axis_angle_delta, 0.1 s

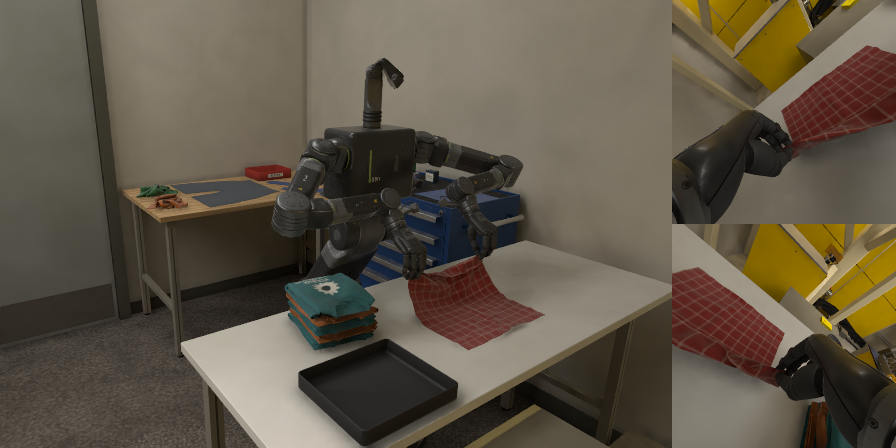R 371 -141 928, 5 0 -100, 100 1 5, 0, tips 17 46 122, 22 58 126, 4 54 125, -13 51 121, -28 53 110. L 369 157 928, 5 1 -100, -100 0 -5, 0, tips 18 -46 121, 23 -59 126, 4 -54 124, -13 -52 122, -28 -53 109. Base. Camera 1322 -1121 1482, -77 57 -29, 59 81 2

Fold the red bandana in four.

right position: 1.2 0.0 0.1; rotation: -0.02 1.00 0.00 1.4; thumb: 0.1 1.6 -0.7; index: -0.1 -1.5 -0.6; middle: 0.0 -0.5 -0.2; ring: 0.0 0.1 0.0
left position: 1.2 0.1 0.2; rotation: -0.13 0.92 0.36 0.9; thumb: 0.0 -1.4 -0.7; index: -0.2 1.6 -0.6; middle: 0.0 0.4 -0.2; ring: 0.0 0.0 0.0; little: 0.0 0.0 0.0
base: 0.0 0.0 0.0
